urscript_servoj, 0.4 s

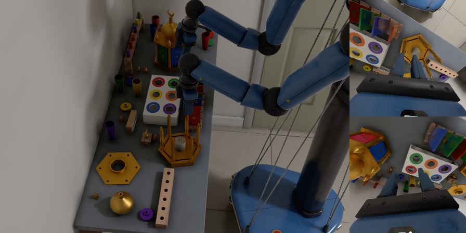R joints 23 4 112 0 -102 -36, 467 -379 213, 22 -9 -97, -21 97 -14, 54. L joints -34 24 82 0 -106 35, 493 -59 192, 0 0 -100, -3 100 0, 21. Torso joints 815. Base. Camera 724 1082 1404, -11 -67 -73, -99 16 0
servoj([0.3990, 0.0770, 1.9578, 0.0004, -1.7885, -0.6321]) # right
rq_move(108) # right
servoj([-0.5886, 0.4166, 1.4344, -0.0033, -1.8495, 0.6169]) # left
rq_move(198) # left
set_torso([0.815])
set_base([0.000, 0.000, 0.0000])

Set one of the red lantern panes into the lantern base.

servoj([0.3980, 0.0773, 1.9576, 0.0002, -1.7885, -0.6314]) # right
servoj([-0.7148, 0.4181, 1.3810, 0.0021, -1.7938, 0.4976]) # left
set_base([0.000, 0.000, 0.0001])
